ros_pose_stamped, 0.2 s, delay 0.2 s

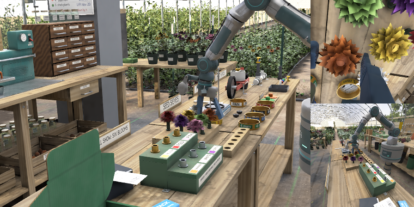R 552 -327 100, 13 -6 -99, 92 -37 14, 90. Base. Camera 642 1566 613, 6 -97 -23, -100 -6 -3
pose: {position: {x: 0.5517, y: -0.3271, z: 0.1003}, orientation: {x: 0.827, y: 0.558, z: 0.039, w: 0.060}}
gripper: {position: 0.0895}
base: {forward: 0.0000, left: 0.0000, turn_left: 0.000}

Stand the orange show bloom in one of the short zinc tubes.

pose: {position: {x: 0.5454, y: -0.3247, z: 0.1003}, orientation: {x: 0.827, y: 0.558, z: 0.040, w: 0.061}}
gripper: {position: 0.0746}
base: {forward: 0.0001, left: 0.0001, turn_left: 0.000}
